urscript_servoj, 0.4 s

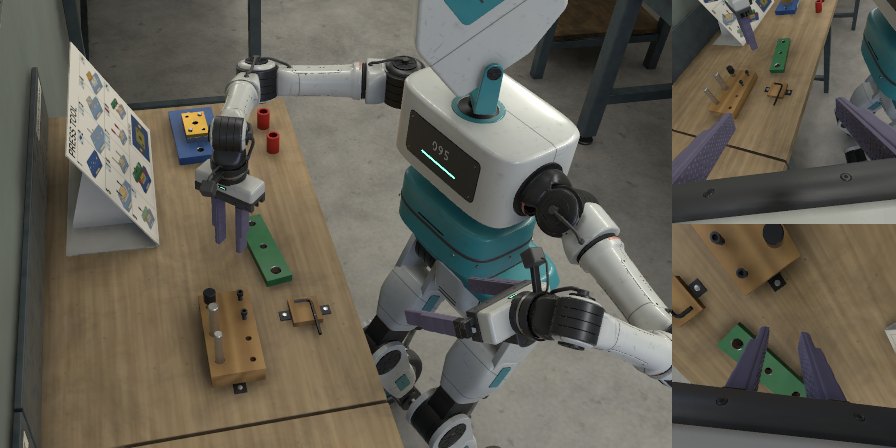R joints 87 36 -75 91 -93 103 27, 505 -178 104, 2 1 -100, 45 -89 0, 38. L joints 31 78 3 105 -43 93 -54, 361 277 280, 9 -82 -57, -100 -5 -7, 128. Torso joints 325. Base. Camera 1033 856 1220, -45 -59 -68, -83 56 6
servoj([1.5225, 0.6236, -1.3004, 1.5812, -1.6194, 1.7900, 0.4748]) # right
rq_move(180) # right
servoj([0.5395, 1.3609, 0.0453, 1.8398, -0.7514, 1.6290, -0.9342]) # left
rq_move(0) # left
set_torso([0.325])
set_base([0.000, 0.000, 0.0000])

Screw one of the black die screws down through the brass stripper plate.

servoj([1.5583, 0.3503, -1.3686, 1.3261, -1.6330, 1.7555, 0.3502]) # right
servoj([0.5248, 1.3606, 0.0559, 1.8429, -0.7521, 1.6259, -0.9368]) # left
set_torso([0.326])
set_base([0.000, 0.000, 0.0002])
